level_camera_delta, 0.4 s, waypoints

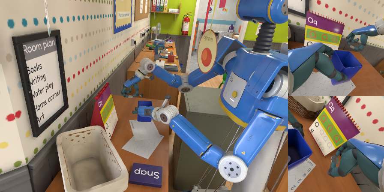R -57 490 1053, -1 100 0, -95 -1 -32, 17, tips 17 22 107, 18 64 108, 7 44 65. L 34 510 932, 0 50 87, 100 0 0, 75, tips 15 0 125, 21 -91 127, 4 -90 126. Base. Camera 642, 2 41 91, 100 -6 0

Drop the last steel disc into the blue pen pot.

R567467430500471499496t499502499i501496498m500500500 L500500500500500500485t501483501i500505501m500514499 B500500500
